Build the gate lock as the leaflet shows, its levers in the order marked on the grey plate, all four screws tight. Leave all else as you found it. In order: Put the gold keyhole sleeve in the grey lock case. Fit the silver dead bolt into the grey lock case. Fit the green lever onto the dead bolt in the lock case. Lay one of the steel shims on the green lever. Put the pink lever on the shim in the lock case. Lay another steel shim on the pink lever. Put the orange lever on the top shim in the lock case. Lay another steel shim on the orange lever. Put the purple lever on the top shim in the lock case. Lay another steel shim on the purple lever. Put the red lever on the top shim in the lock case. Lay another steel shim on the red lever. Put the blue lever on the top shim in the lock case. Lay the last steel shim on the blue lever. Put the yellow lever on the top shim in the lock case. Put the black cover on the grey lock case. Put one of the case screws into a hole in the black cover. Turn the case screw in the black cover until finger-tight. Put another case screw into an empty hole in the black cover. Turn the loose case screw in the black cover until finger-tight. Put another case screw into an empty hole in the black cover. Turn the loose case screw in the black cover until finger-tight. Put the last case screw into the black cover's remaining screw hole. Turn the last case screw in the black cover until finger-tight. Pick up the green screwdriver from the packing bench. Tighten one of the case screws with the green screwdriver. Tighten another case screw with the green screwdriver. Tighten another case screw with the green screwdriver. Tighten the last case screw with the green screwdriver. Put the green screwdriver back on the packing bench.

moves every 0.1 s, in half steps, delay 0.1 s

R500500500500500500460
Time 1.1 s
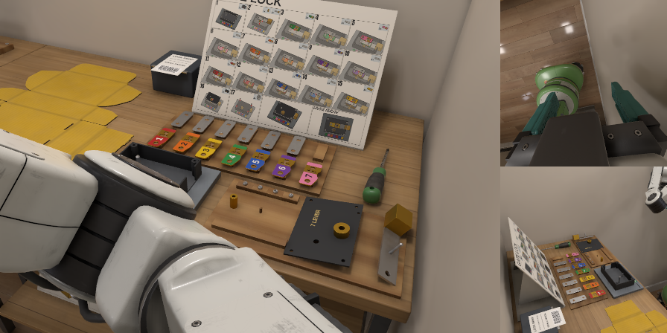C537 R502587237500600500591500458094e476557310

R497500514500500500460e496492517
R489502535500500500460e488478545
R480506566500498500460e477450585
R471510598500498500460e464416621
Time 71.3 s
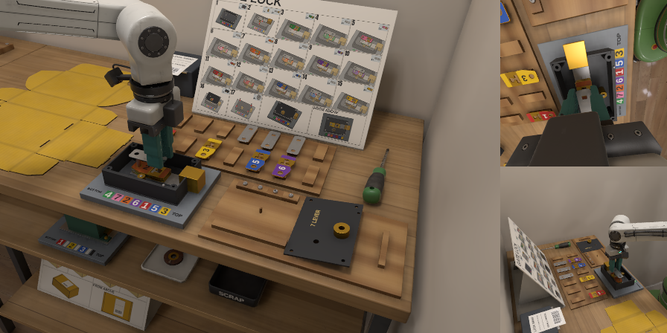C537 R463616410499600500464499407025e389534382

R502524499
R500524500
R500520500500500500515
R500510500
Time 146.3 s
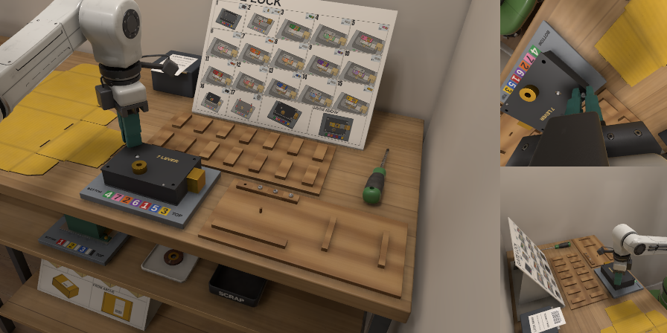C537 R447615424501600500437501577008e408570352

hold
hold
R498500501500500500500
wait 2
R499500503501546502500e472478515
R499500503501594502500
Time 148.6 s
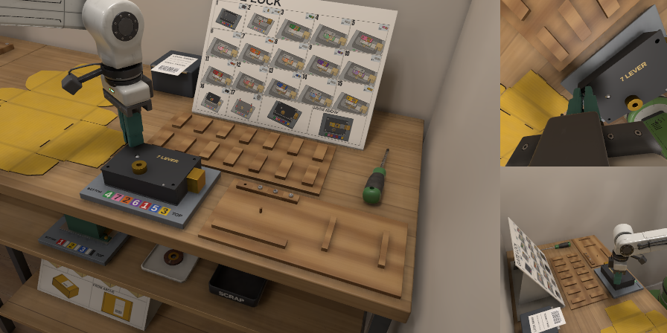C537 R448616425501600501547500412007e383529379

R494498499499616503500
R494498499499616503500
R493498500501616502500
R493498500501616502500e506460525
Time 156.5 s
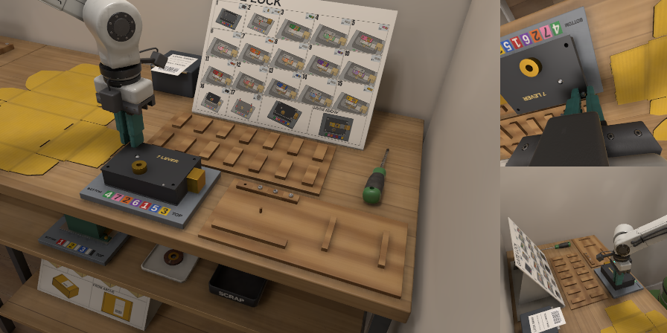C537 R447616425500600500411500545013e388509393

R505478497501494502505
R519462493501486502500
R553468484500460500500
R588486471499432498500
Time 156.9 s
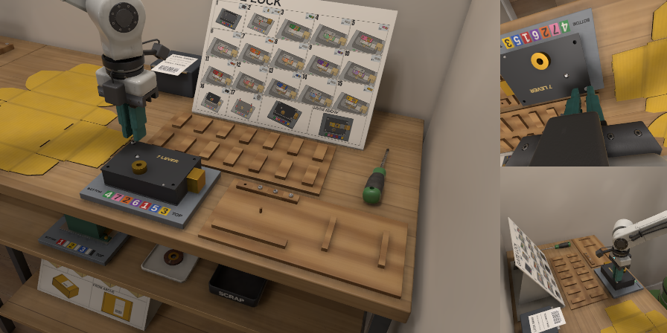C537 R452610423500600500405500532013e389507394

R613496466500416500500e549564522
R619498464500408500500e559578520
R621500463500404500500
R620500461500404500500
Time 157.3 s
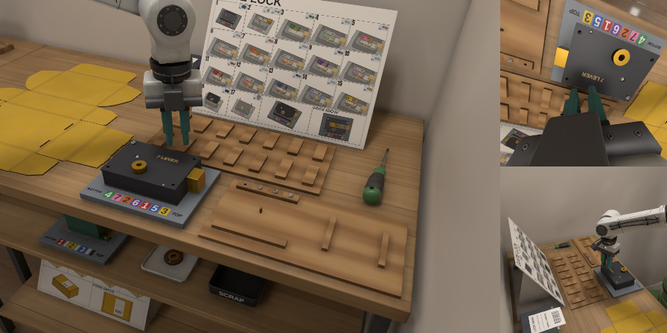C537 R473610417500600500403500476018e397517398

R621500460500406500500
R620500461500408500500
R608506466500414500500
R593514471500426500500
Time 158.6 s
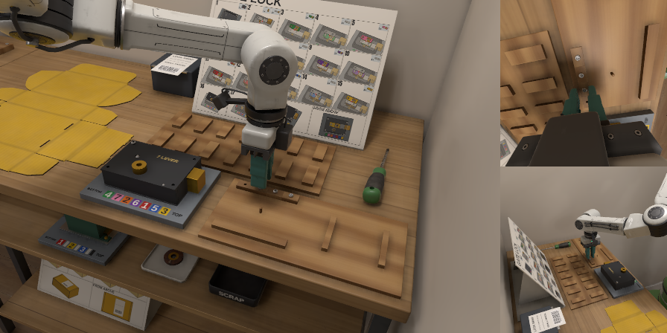C537 R509623405500600500465500406018e429543399

R499514498
R499516498
R500514500500498500481
R500508500
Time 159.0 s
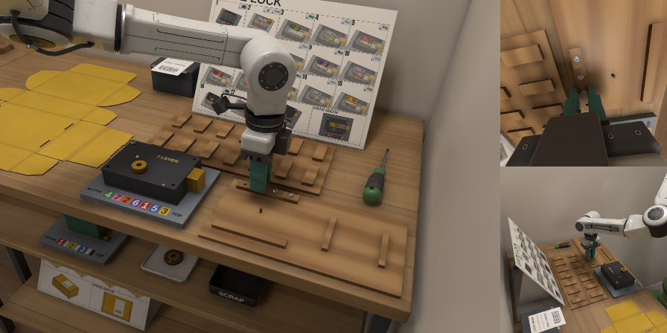C537 R509626405500600500465500406018e429545398

hold
hold
hold
hold
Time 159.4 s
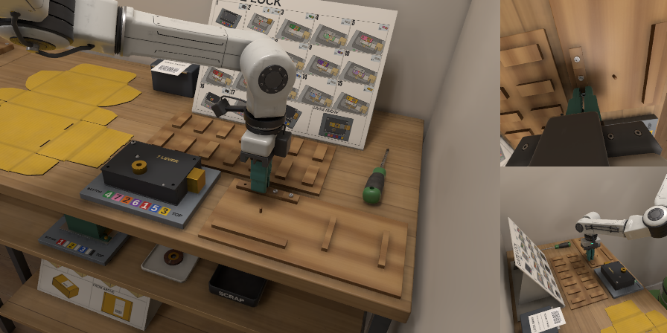C537 R509626405500600500465500406008e430545398

R500496500
R500476500
R499452498
R494428499501490502500
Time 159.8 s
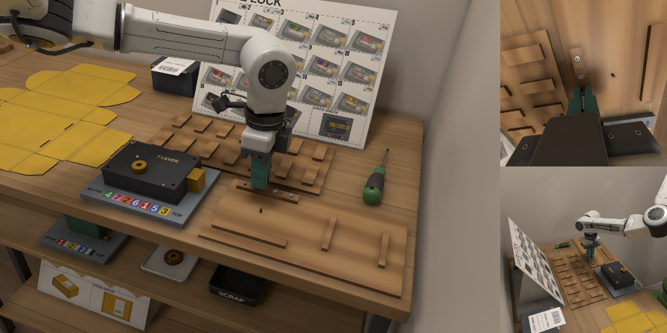C537 R509621405500600500465500406007e428543399

R486418499501476502500
R469442500500444500500e463492493
R451478500500416500500
R441498499500400500500
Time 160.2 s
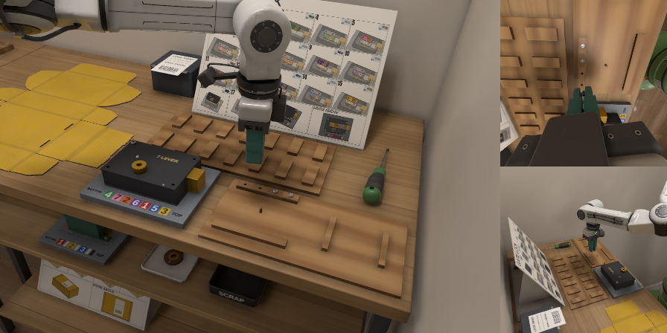C537 R504609405500600500494500400007e424540400

R439502500500394500500
R439500500500392500500
R439500500500392500500e455540434
R439500500500394500500
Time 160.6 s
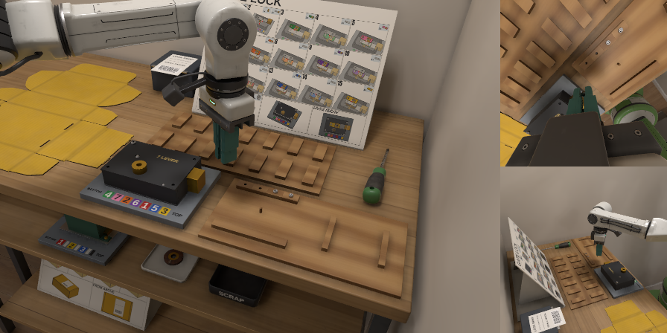C537 R491610405500600500565500424007e412549387

R441500499498394501500
R441500499498392501500
R439500500500392500500
R439500500500394500500e480532425
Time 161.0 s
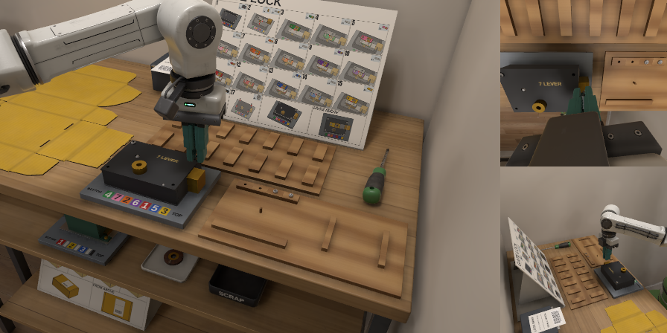C537 R479610405500600500600500493007e405558371

R439500500500394500500e475514445
R438500498499394503500e468500459
R438498498498392501500e473502456
R439498500500392500500e478502453
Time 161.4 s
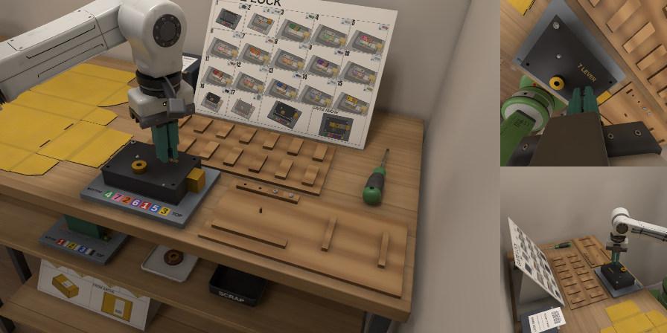C537 R465610405500600500576500565007e399562358

R439500500500392500500e479502454
R439500500500394500500e480500456
R439500500500394500500e482498459
R443498500500400500500e495508454
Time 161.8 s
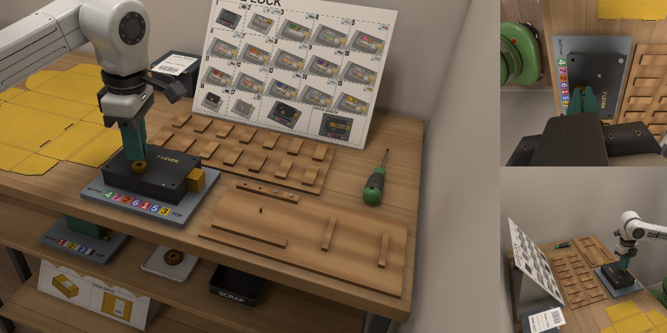C537 R452610405500600500507500600007e395563348

R448500499500408500500e513522449
R458500500500424500500e522526456
R467504499498440501500e521520469
R478514499499462503500
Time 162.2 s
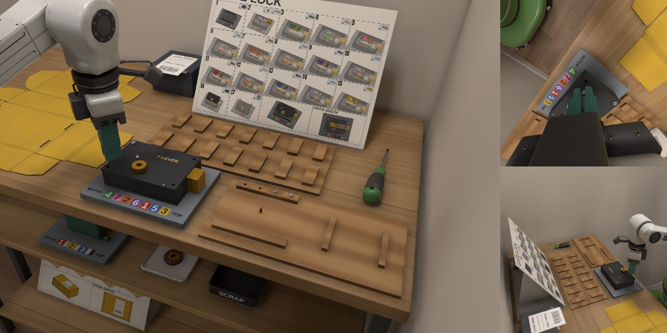C537 R441610405500600500443500582007e397567336

R490522499501482502500
R497518499
R500506500
hold
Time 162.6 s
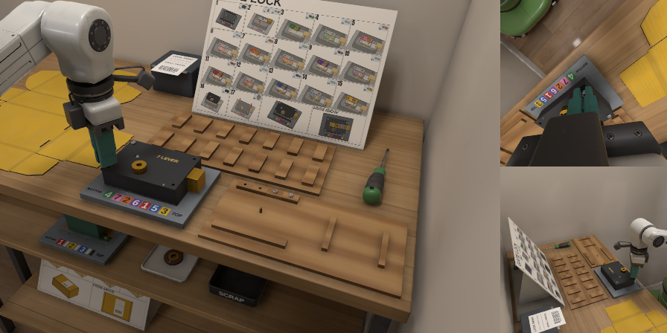C537 R440613405500600500437499578007e398568334

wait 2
R500500500
hold
R500502500
R500506500
R500508500
R500506500500498500500
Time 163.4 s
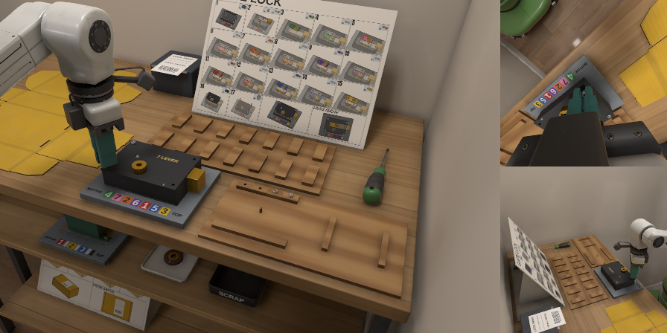C537 R440614405500600500437499578007e398568334

R500504500
R500504500500500500500
hold
R500500500
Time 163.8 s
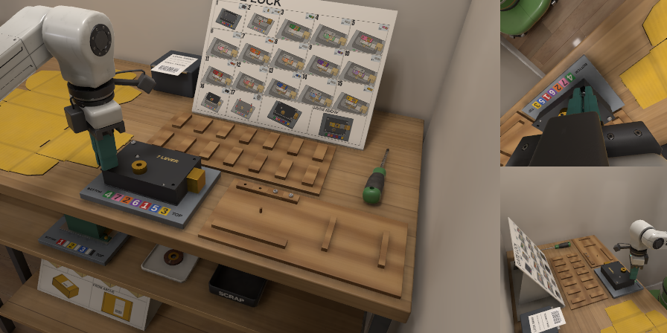C537 R440615405500600500436499577007e399568334

hold
hold
hold
hold
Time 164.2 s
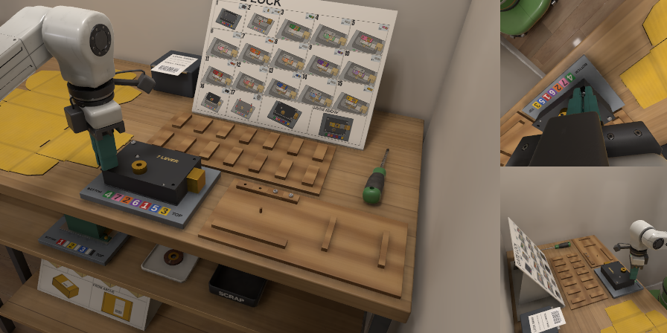C537 R440615405500600500437500577007e399568334

hold
R500500500500546500500
R500500500500594500500
R500500500500614500500
R500500500498616501500e438436548
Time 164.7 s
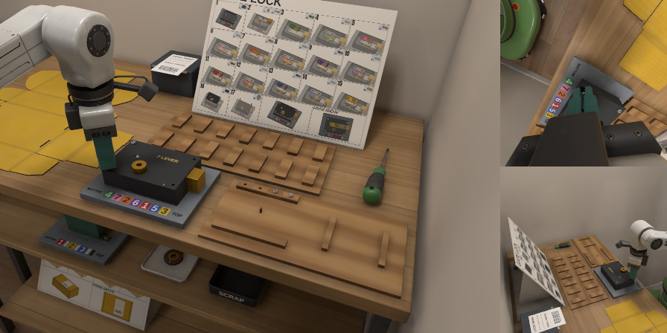C537 R440615405500600501475500597007e393564337

R500500500498616501500
R500500500500616500500
R500500500500616500500
R499500498500616500500e464434553
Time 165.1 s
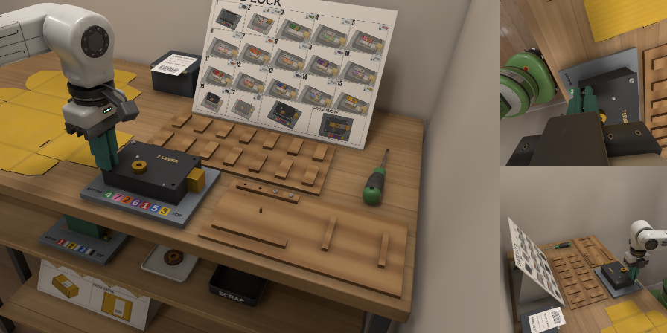C537 R440615405500600500564500576007e380548349

R499500498500616500500
R499500498500616500500
R500500500501616502500
R500500500501616502500e488436552
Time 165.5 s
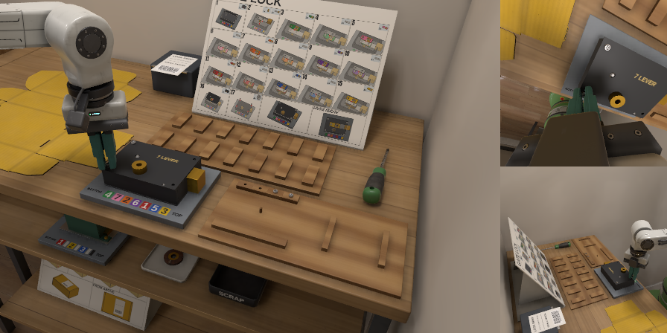C537 R440615405500600500600500502007e374534359

R500500500500616500500
R499500498498614501500
R499500498501614502500
R499500498500616500500
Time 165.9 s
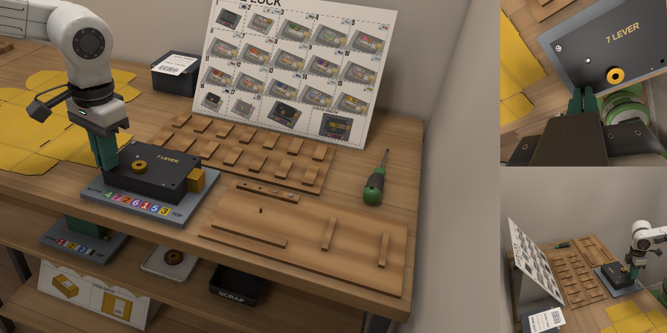C537 R440615405500600500568500427007e374522370

R499500498500616500500e512442549
R499500498499616503500
R499500498499616503500
R500500500500616500500
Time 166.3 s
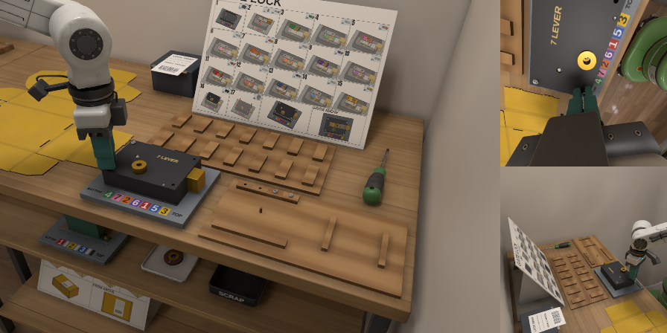C537 R440615405500600500500500400007e375513377

R500500500500614500500e510478520
R500500500500612500500e503496505
R499500498500610500500e501498502
R499500498500610500500e499502498
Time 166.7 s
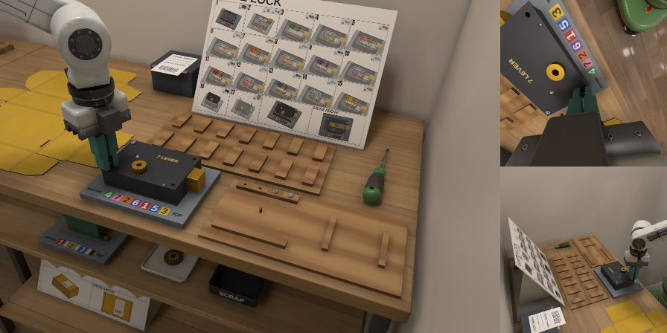C537 R440615405500600500420500440007e378507383

R500500500500610500500e499502498
R500500500500610500510e500500500
R500500500500610500506e499502498
R500500500500610500500e500500500
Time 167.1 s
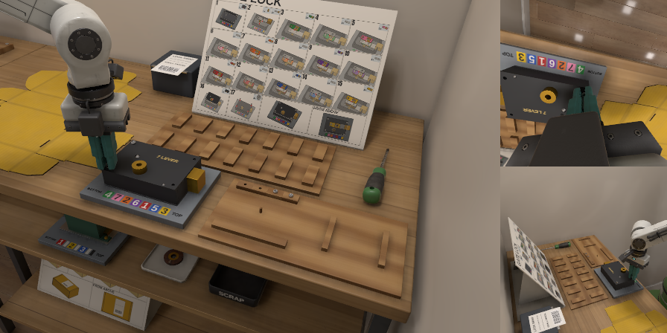C537 R440615405500600500401500516007e378507382

R500500500500554500500e492520484
R500500500500464500500
R499500498500404500500
R500498500501386502500e486554455
